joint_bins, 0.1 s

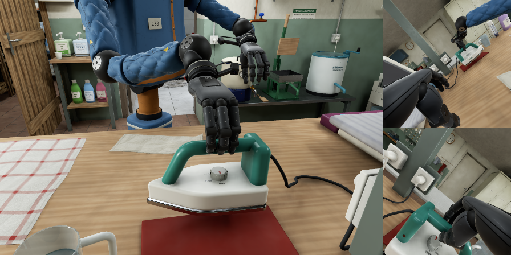R joints 37 21 -11 75 -17 -68 48, 660 -444 177, 25 -23 -94, 70 -62 34, 22, tips 16 25 124, 25 63 125, 6 63 124, -14 62 121. L joints 58 30 -74 104 33 -45 35, 520 -10 196, 23 -23 -95, -67 67 -33, 68, tips 17 -4 123, 27 -89 125, 6 -89 124, -16 -89 121. Torso joints 496. Camera 851 -808 399, -53 73 -42, 81 59 0

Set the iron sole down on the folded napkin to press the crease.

117 126 128 147 124 116 130 17 128 128 128 128 128 128 128 128 128 128 128 128 128 128 128 128 128 128 128 182 128 128 128 128 128 128 128 128 128 128 128 128 128
